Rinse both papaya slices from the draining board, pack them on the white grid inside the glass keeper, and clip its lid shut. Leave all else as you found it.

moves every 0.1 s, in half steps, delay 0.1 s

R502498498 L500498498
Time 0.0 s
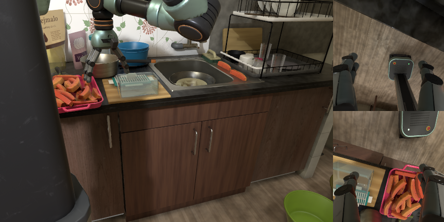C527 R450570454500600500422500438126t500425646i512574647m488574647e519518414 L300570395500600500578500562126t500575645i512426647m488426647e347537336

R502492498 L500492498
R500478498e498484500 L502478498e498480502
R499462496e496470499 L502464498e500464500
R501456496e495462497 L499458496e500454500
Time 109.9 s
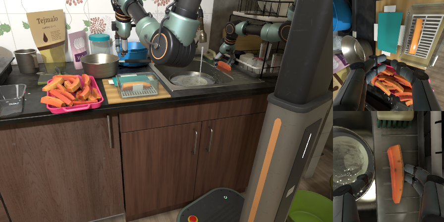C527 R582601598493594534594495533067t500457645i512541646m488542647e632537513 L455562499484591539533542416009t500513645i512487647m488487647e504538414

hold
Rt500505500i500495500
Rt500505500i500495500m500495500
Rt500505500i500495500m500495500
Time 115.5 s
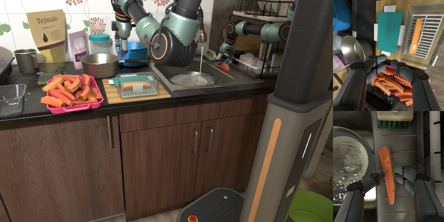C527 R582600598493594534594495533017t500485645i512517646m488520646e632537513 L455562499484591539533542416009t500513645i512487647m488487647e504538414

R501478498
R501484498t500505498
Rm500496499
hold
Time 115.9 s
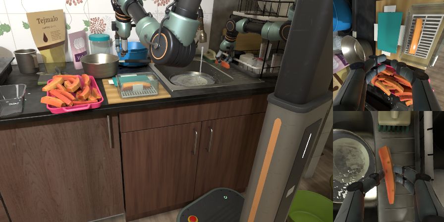C527 R582597598493594534594495533018t500484645i512518646m488520647e633536513 L455562499484591539533542416009t500513645i512487647m488487647e504538414

hold
hold
hold
hold
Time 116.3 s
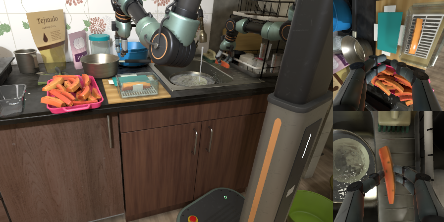C527 R582597598493594534594495533018t500484645i512518646m488520647e633536513 L455562499484591539533542416009t500513645i512487647m488487647e504538414

R491496488508492507500
R477494476518484513500
R467492465526478519500
R462490462531474522500
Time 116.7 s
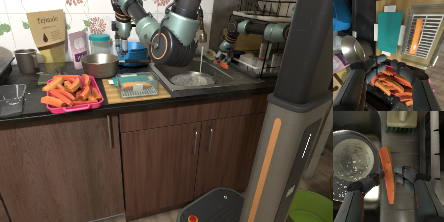C527 R579597595485590540592498539018t500484645i512518646m488520647e635537509 L455562499484591539533542416009t500513645i512487647m488487647e504538414

R455494461533472523500t500507498i500494498m500495498
R449498464530470524500t500506498i500495498
R439504470528466523500i500494498
R437510478525464521500t500507497m500495498
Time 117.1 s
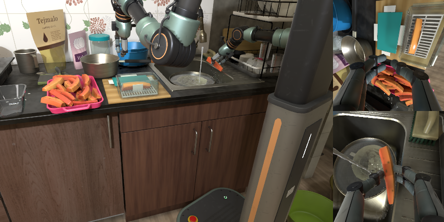C527 R569595588462576553582502557018t500484645i512517646m488520647e640538496 L455562499484591539533542416009t500513645i512487647m488487647e504538414

R433516480522462522500t500508497m500494498
R435516484520464521500i500494498
R449512489518472517500t500508497
R463508493515480513500
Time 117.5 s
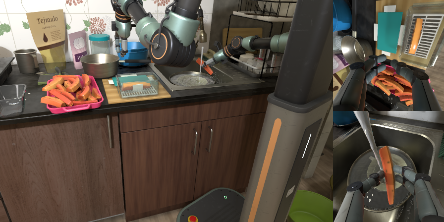C527 R554599584438560551565501576017t500484645i512517646m488520646e636539493 L455562499484591539533542416009t500513645i512487647m488487647e504538414

R481504494509488508500t500507498i500495499
Rt500505498i500496499m500495499
R502496497
Rt500506498
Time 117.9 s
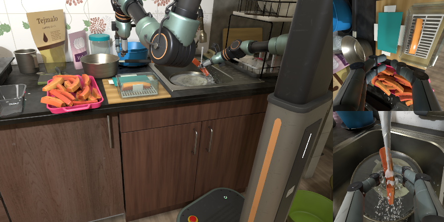C527 R550599584432554550559500581017t500484645i512517646m488520647e634540494 L455562499484591539533542416009t500513645i512487647m488487647e504538414

R504498498
R504498498
R504496498502500501500
R504496498
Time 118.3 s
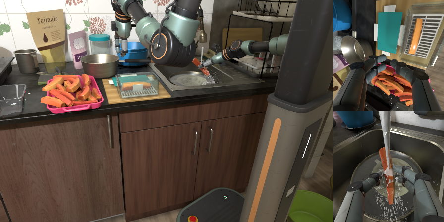C527 R551599583432554550559500581017t500484645i512517646m488520647e634540494 L455562499484591539533542416009t500513645i512487647m488487647e504538414

R504496498
R505496496
R506496497501500503500
hold
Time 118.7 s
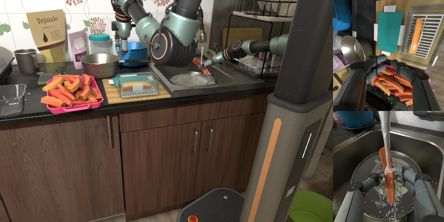C527 R551599583432554550559500581017t500484645i512517646m488520647e635540493 L455562499484591539533542416009t500513645i512487647m488487647e504538414

R504498498
R505496496
R506496497
R506496497502500501500
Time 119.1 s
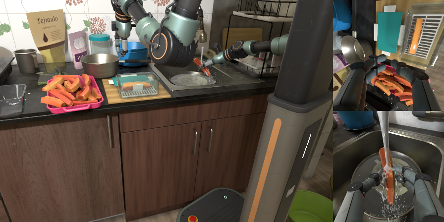C527 R552599583432553550559500581017t500484645i512517646m488520647e636539493 L455562499484591539533542416009t500513645i512487647m488487647e504538414

R505496496
R505496496
R504496498501500503500t500507497i500495498m500494498
R504498498t500508497i500494498
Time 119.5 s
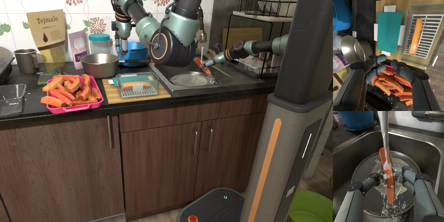C527 R553598582431552551559500581017t500484645i512517646m488520647e637539492 L455562499484591539533542416009t500513645i512487647m488487647e504538414

R505498498t500509497m500493498
R505496498
R504496498
R505498496502500501500
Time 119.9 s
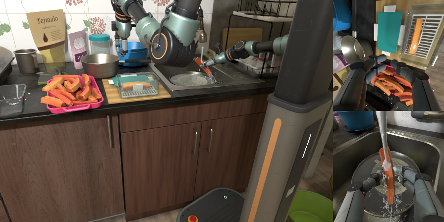C527 R554598582431551551559500581017t500485645i512517646m488520647e638539492 L455562499484591539533542416009t500513645i512487647m488487647e504538414

hold
R504498498
R504496498
hold
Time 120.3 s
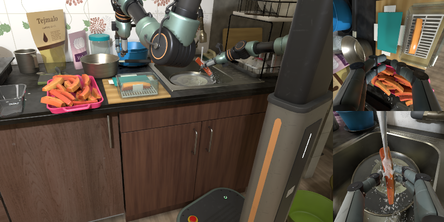C527 R554598582431551551559500581016t500485645i512517646m488520647e638539492 L455562499484591539533542416009t500513645i512487647m488487647e504538414

R504496498
hold
R504496498
R502496497502500501500
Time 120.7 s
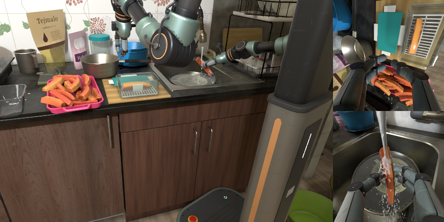C527 R555598582431551551559500581016t500485645i512517646m488520647e639539492 L455562499484591539533542416009t500513645i512487647m488487647e504538414

hold
R501498498
hold
hold
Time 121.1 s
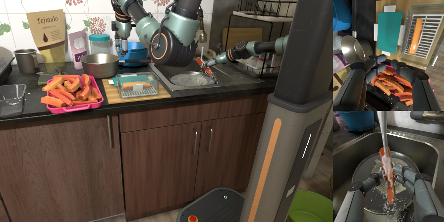C527 R555598581430550551559500581016t500485645i512517646m488520647e639539491 L455562499484591539533542416009t500513645i512487647m488487647e504538414

hold
hold
hold
hold
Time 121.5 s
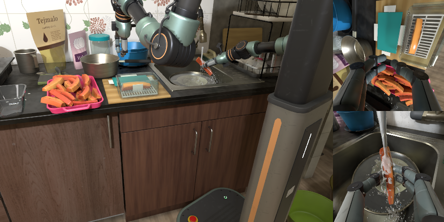C527 R555598582430550551559500581016t500485645i512517646m488520647e639539491 L455562499484591539533542416009t500513645i512487647m488487647e504538414

hold
hold
hold
hold
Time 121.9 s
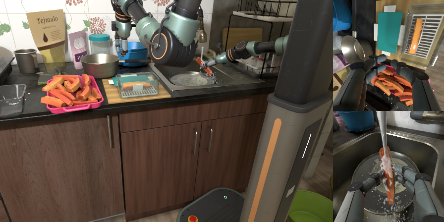C527 R555598582430550551559500581016t500485645i512517646m488520647e639539491 L455562499484591539533542416009t500513645i512487647m488487647e504538414

hold
hold
hold
hold
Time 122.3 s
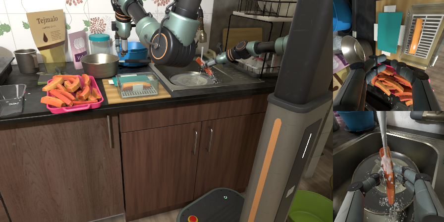C527 R555598582430550551559500581016t500485645i512517646m488520647e639539491 L455562499484591539533542416009t500513645i512487647m488487647e504538414

hold
hold
hold
hold
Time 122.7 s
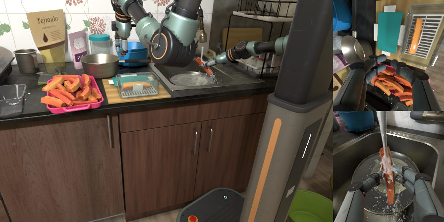C527 R555598582430550551559500581016t500485645i512517646m488520647e639539491 L455562499484591539533542416009t500513645i512487647m488487647e504538414

hold
hold
hold
hold
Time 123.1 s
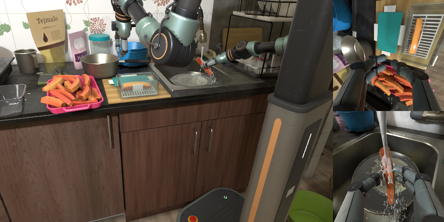C527 R555598582430550551559500581016t500485645i512517646m488520647e639539491 L455562499484591539533542416009t500513645i512487647m488487647e504538414

hold
hold
hold
hold
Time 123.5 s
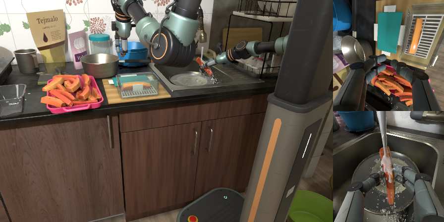C527 R555598582430550551559500581016t500485645i512517646m488520647e639539491 L455562499484591539533542416009t500513645i512487647m488487647e504538414

hold
hold
R511498493
R520498486
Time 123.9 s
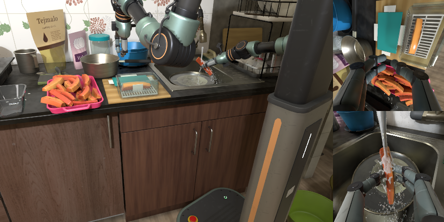C527 R555598581430550551559500581016t500485645i512517646m488520647e639539491 L455562499484591539533542416009t500513645i512487647m488487647e504538414

R523498483
R522498485
R515496490
R508498493
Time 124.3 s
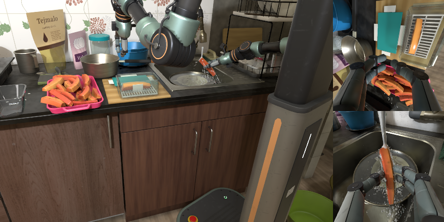C527 R560598579430550551559500581016t500485645i512517646m488520647e643538490 L455562499484591539533542416009t500513645i512487647m488487647e504538414

hold
R502500497
R505498496
R505498496
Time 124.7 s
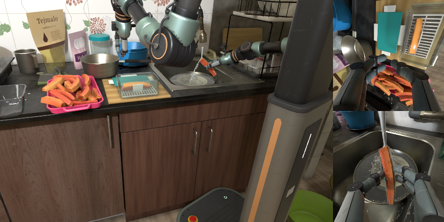C527 R560598578430550551559500581016t500485645i512517646m488520647e644537489 L455562499484591539533542416009t500513645i512487647m488487647e504538414

hold
R502498497
R502498497
R502498497
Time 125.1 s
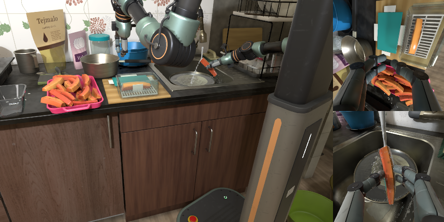C527 R561598578430550551559500581016t500485645i512517646m488520647e645537489 L455562499484591539533542416009t500513645i512487647m488487647e504538414

R504498498
R504498498
hold
hold
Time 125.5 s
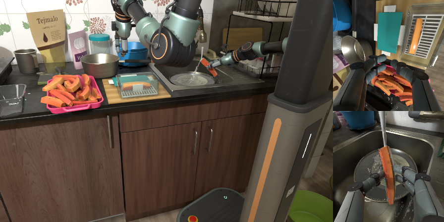C527 R561598578430550551559500581016t500485645i512517646m488520647e645537488 L455562499484591539533542416009t500513645i512487647m488487647e504538414

hold
hold
hold
hold
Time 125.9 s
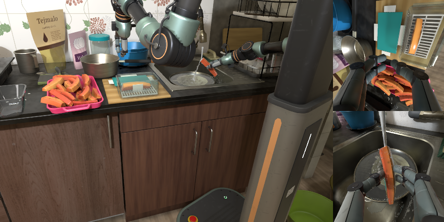C527 R561598578430550551559500581016t500485645i512517646m488520647e645537488 L455562499484591539533542416009t500513645i512487647m488487647e504538414

hold
hold
R501498498504496498500
R495494502522482485500
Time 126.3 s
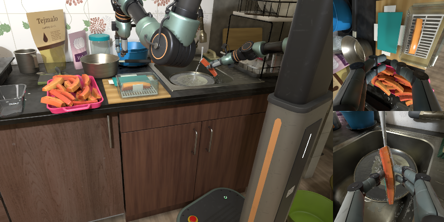C527 R561598578430550551559500581016t500485645i512517646m488520647e645537488 L455562499484591539533542416009t500513645i512487647m488487647e504538414

R485490506546468468500
R478486510562456455500
R477484512568450449500
R477484512571450448500
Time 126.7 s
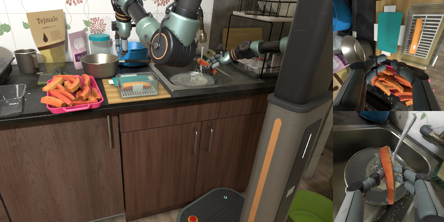C527 R558596579430550551533459585016t500485645i512517646m488520647e643538489 L455562499484591539533542416009t500513645i512487647m488487647e504538414

R478486510571450448500
R478486510571448448500
R478486510571448448500
R483488509571450448500
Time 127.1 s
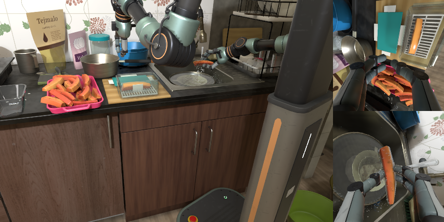C527 R553593582430550551482419556016t500485645i512517646m488520647e639539491 L455562499484591539533542416009t500513645i512487647m488487647e504538414

R490488506571450448500
R496490502571448448500
R502492501571448448500
R504494500571448448500
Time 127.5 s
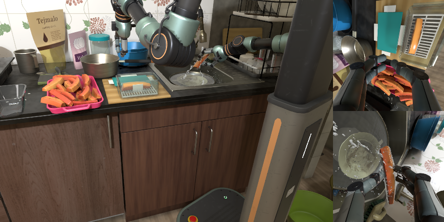C527 R551592583430550551441420498016t500485645i512517646m488520647e637539492 L455562499484591539533542416009t500513645i512487647m488487647e504538414

R505494498571450448500
R504494500571450448500
R504494500571448448500
R504494500565452454500
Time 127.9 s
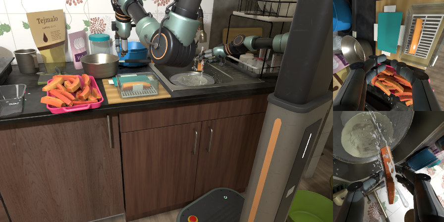C527 R551591583430550551429461441016t500485645i512517646m488520647e638539492 L455562499484591539533542416009t500513645i512487647m488487647e504538414

R504494500554462462500
R504496498534476476500
hold
R501498498504498498500
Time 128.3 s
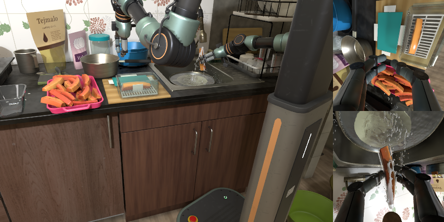C527 R552590584430550551441499419016t500485645i512517646m488520647e639539493 L455562499484591539533542416009t500513645i512487647m488487647e504538414

hold
R501496498
hold
hold
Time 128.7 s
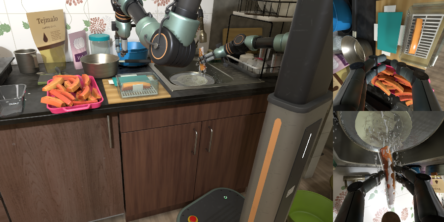C527 R552590584430550551441500419016t500485645i512517646m488520647e639539493 L455562499484591539533542416009t500513645i512487647m488487647e504538414

hold
hold
hold
hold
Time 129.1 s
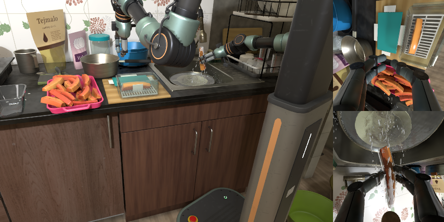C527 R552590584430550551441500419016t500485645i512517646m488520647e639539492 L455562499484591539533542416009t500513645i512487647m488487647e504538414

hold
hold
R501496498
hold
